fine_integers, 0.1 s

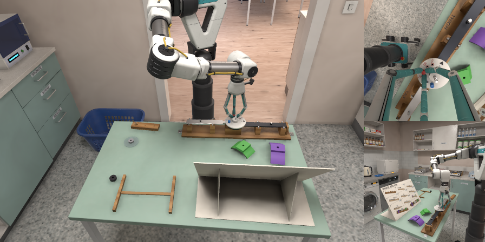R 330 26 88, 0 0 -100, 90 -43 0, 7, tips 0 -12 199, 7 4 199, -9 4 199. Base. Camera 1171 -495 877, -74 22 -64, 34 94 -7
33018,2598,8767,-26585,-16730,-13,708,0,-1186,19879,740,377,19920,-871,418,19894,0,0,0

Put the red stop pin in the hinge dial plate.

33007,2593,8754,-26585,-16726,-7,0,0,-986,19779,540,177,19820,-671,218,19793,0,3,0
